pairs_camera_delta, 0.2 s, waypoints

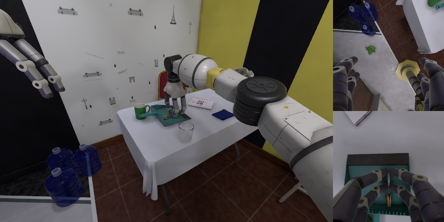R 63 9 930, 7 82 57, 46 48 -75, 3, tips 30 -14 234, 29 15 234, -29 13 234, -29 -13 234. L -496 -72 433, 0 88 47, 100 -2 3, 202, tips 29 117 235, 29 -117 235, -29 -117 235, -29 117 235. Camera 484, 0 -88 -47

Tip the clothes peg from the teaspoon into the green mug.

R: position x=+1 y=+5 z=+3 rotation rx=-1.5 ry=-1.9 rz=+3.5 grip=-3 thumb thumb_x=+0 thumb_y=+12 thumb_z=-5 index index_x=+0 index_y=-20 index_z=-9 middle middle_x=+0 middle_y=-15 middle_z=-6 ring ring_x=+0 ring_y=+15 ring_z=-6 | L: position x=+0 y=+0 z=+0 rotation rx=+0.0 ry=+0.0 rz=+0.0
